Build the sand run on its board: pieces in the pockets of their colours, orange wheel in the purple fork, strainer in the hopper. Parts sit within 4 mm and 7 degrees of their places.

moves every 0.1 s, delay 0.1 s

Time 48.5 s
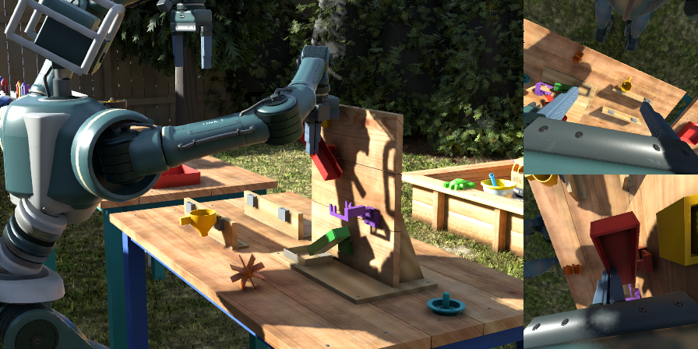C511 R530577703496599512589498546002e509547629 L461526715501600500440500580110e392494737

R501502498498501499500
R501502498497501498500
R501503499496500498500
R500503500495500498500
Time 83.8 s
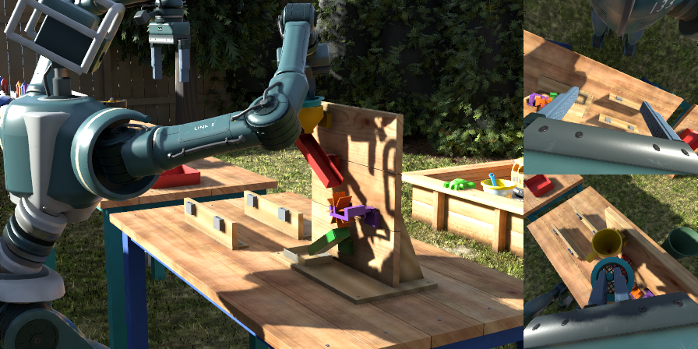C511 R527543696510579561600492495012e506545605 L448533709500600500440500580110e383493744

hold
hold
hold
R501499508501500498500
R502497518502500495500
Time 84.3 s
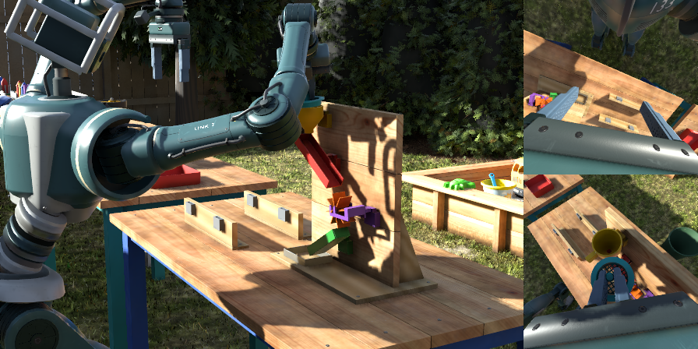C511 R527543697510579561599492494012e506545605 L449533709500600500440500580110e383493744

R502496525503500493500
R502495527504500493500
R502496523504500494500
R501497518503500495500
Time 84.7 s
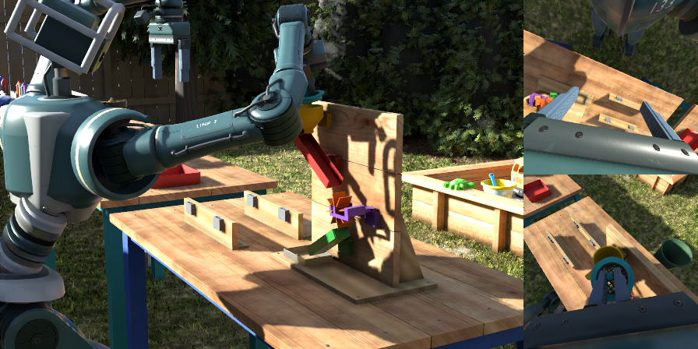C511 R528541707517575564598482494012e507543611 L448533709500600500440500580110e383493744

R501497515503500496500
R501497514502500496500
R501498513502500496500
R501499512502500497500
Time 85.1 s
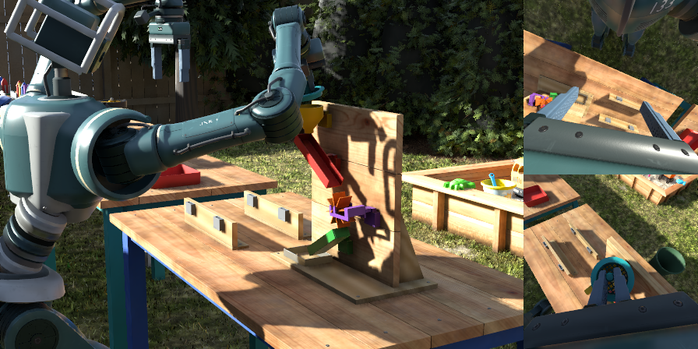C511 R528540714522571567597476493012e507543615 L449533709500600500440500580110e383493744

R501502510502500498500
R501505506501501498500
R500507503
R500507501
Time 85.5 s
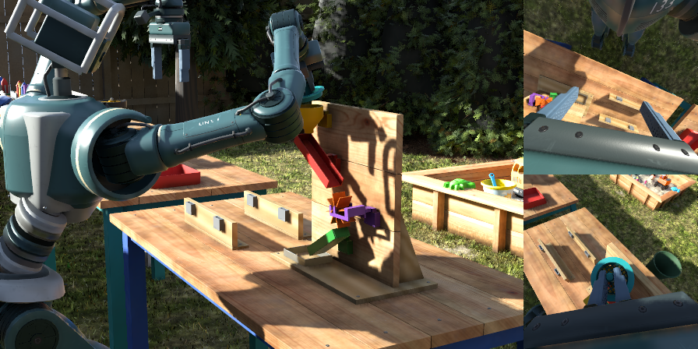C511 R529541718525569568596473492012e508543617 L449533709500600500440500580110e383493744

R500507500
R500507500
R500506500
R500505499
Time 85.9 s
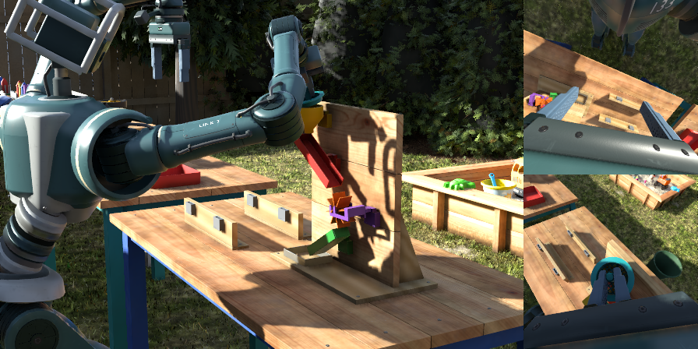C511 R529544718525569568596473492012e508545616 L448533709500600500440500580110e383493744

R500503499
hold
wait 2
R499501500500499501500
R499501500499499502500
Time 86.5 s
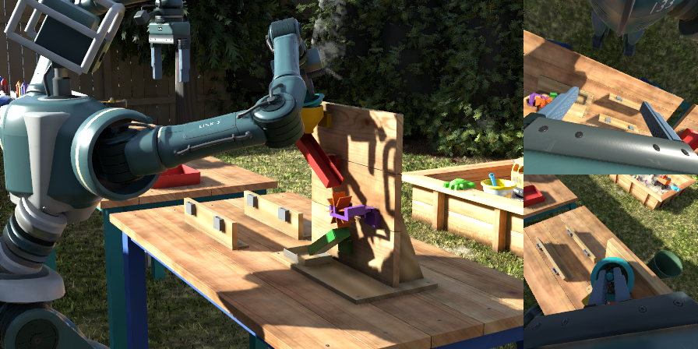C511 R529545718525569568596473492012e508545616 L448533709500600500440500580110e383493744

R499501499
hold
R499500499
R498500500
